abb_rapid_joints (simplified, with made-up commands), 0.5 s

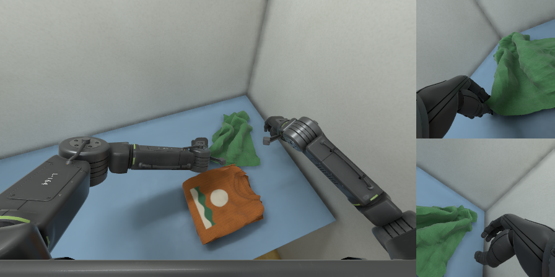R joints 18 42 -32 113 19 -66 40, 526 -221 962, 14 1 -99, 99 5 14, 28, tips 12 19 104, 18 59 105, 4 60 106, -10 60 102, -23 61 91. L joints 58 18 -104 84 8 -65 101, 527 17 839, 15 0 -99, -99 -1 -15, 0, tips 10 -35 105, 21 -38 104, 2 -43 106, -11 -38 103, -23 -39 92. Torso joints 840. Base. Head 0 54. Camera 127 -1 1499, 58 0 -82, 0 -100 0
T_ROB_R: MoveAbsJ [18.2,42.4,-31.6,113.3,19.0,-66.2,39.6], v10, fine, tool0;
T_ROB_R: g_MoveTo 27.6;
T_ROB_R: Set_thumb [12.4,19.3,104.1];
T_ROB_R: Set_index [17.9,59.4,105.4];
T_ROB_R: Set_middle [3.6,59.7,105.7];
T_ROB_R: Set_ring [-10.4,59.9,101.8];
T_ROB_R: Set_little [-22.7,61.2,91.4];
T_ROB_L: MoveAbsJ [58.1,17.6,-104.4,84.2,8.4,-64.8,100.8], v10, fine, tool0;
T_ROB_L: g_MoveTo 0.0;
T_ROB_L: Set_thumb [10.1,-34.8,105.2];
T_ROB_L: Set_index [21.1,-38.3,104.1];
T_ROB_L: Set_middle [2.4,-42.7,106.1];
T_ROB_L: Set_ring [-10.9,-37.7,102.5];
T_ROB_L: Set_little [-22.8,-39.3,92.1];
Set_torso [839.6];
Set_base [0.0,0.0,0.0];
Set_head [0.0,54.5];

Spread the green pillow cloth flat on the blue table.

T_ROB_R: MoveAbsJ [18.3,42.4,-31.6,113.4,19.1,-66.3,39.6], v10, fine, tool0;
T_ROB_R: Set_thumb [12.4,18.9,104.6];
T_ROB_R: Set_index [17.9,59.0,105.2];
T_ROB_R: Set_ring [-10.5,60.0,101.8];
T_ROB_R: Set_little [-22.6,61.2,91.3];
T_ROB_L: MoveAbsJ [57.9,29.5,-107.9,96.1,-1.9,-63.8,104.7], v150, fine, tool0;
T_ROB_L: Set_thumb [14.3,-53.5,98.1];
T_ROB_L: Set_index [16.5,-31.4,100.3];
T_ROB_L: Set_middle [3.6,-37.2,103.3];
T_ROB_L: Set_little [-22.7,-39.3,92.1];
